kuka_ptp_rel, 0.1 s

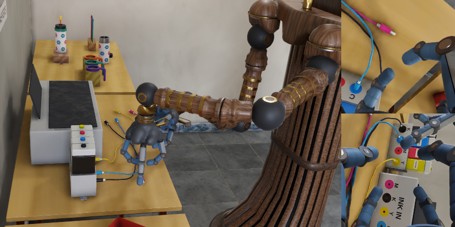R joints -8 0 -9 122 22 -51 25, 707 27 116, 80 54 -27, 55 -48 68, 94, tips 0 -57 179, 56 0 179, 0 57 179, -57 0 179. L joints 39 84 -92 83 84 -87 25, 781 230 100, 0 0 -100, -94 33 0, 26, tips 0 23 163, 145 0 159, 0 -23 163, -144 0 160. Torso joints 340. Base. Camera 1213 1594 959, -33 -85 -41, -94 32 9

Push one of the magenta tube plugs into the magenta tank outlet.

R: PTP_REL {A1 -0.29, A2 -1.76, A3 -0.21, A4 2.26, A5 0.52, A6 -0.94, A7 -0.78}
R: GRIP(94.2)
L: PTP_REL {A1 -0.43, A2 -0.79, A3 -0.19, A4 0.29, A5 -0.69, A6 0.17, A7 4.34}
L: GRIP(25.6)
